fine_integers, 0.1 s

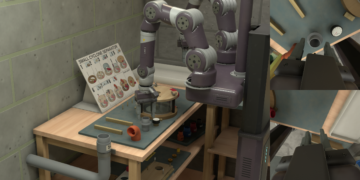R 362 -408 217, 0 -1 -100, 48 -88 1, 30. L 333 143 87, 0 0 -100, -71 -71 0, 60. Base. Camera -494 1801 876, 44 -83 -34, -88 -47 0
36217,-40810,21682,30365,7774,-58,3006,33257,14329,8746,28994,-12028,-16,6008,0,0,0

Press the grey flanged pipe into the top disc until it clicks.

36236,-40806,21674,30365,7778,-62,3006,33214,14306,7280,28996,-12034,8,6008,-13,8,2
